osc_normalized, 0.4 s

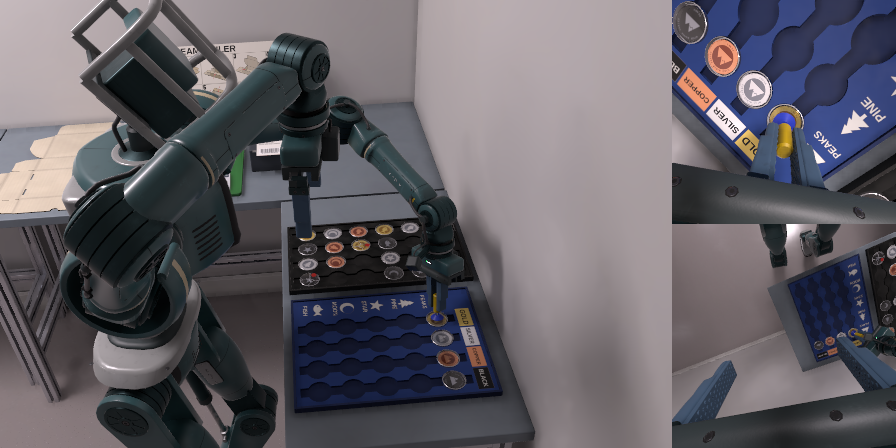R 318 -152 518, 0 0 -100, 0 100 0, 110. L 533 138 52, 5 -22 -98, -65 73 -19, 15. Base. Camera 437 -905 1059, -9 79 -61, 100 8 -4

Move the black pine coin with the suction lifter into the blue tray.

[0.000, 0.000, 0.000, 0.000, 0.000, 0.000, -1.00, -0.034, 0.169, 0.085, 0.080, 0.015, -0.032, 1.00, 0.000, 0.000, 0.000]
